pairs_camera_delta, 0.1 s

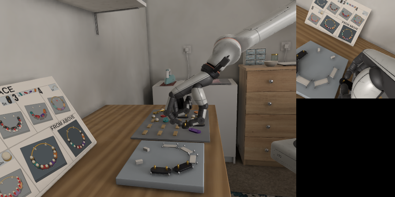R 125 96 731, 0 100 2, -97 0 26, 7, tips 25 45 155, 25 84 157, 9 64 90, -14 60 80, -31 60 72. Base. Camera 334, -6 -97 -22

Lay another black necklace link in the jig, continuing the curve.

position x=-1 y=+16 z=-68 rotation rx=-1.4 ry=-0.4 rz=-0.2 grip=-7 thumb thumb_x=+1 thumb_y=+8 thumb_z=-3 index index_x=+1 index_y=-7 index_z=-3 middle middle_x=+0 middle_y=+0 middle_z=+0 ring ring_x=+0 ring_y=+0 ring_z=+0 little little_x=+0 little_y=+0 little_z=+0 | base forward=+0 left=+0 turn_left=+0.0
